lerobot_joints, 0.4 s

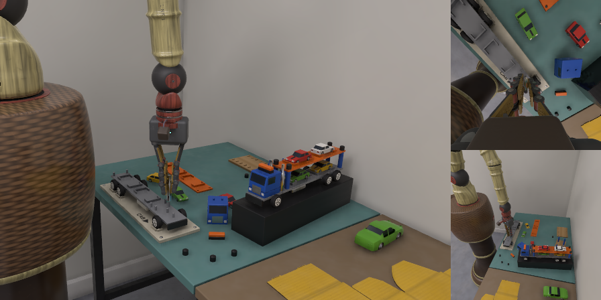R joints 24 13 61 100 5 5 -71, 361 -147 102, 1 0 -100, 66 -75 0, 10. Torso joints 398. Base. Camera -354 -944 573, 72 62 -33, 66 -75 4
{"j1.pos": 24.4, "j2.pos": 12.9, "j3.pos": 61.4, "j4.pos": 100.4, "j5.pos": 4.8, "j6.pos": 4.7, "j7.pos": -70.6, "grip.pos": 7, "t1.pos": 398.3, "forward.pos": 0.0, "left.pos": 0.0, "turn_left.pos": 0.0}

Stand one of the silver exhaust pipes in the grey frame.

{"j1.pos": 24.2, "j2.pos": 13.6, "j3.pos": 61.9, "j4.pos": 99.7, "j5.pos": 5.3, "j6.pos": 4.2, "j7.pos": -70.8, "grip.pos": 0, "t1.pos": 398.3, "forward.pos": 0.0, "left.pos": 0.0, "turn_left.pos": 0.0}
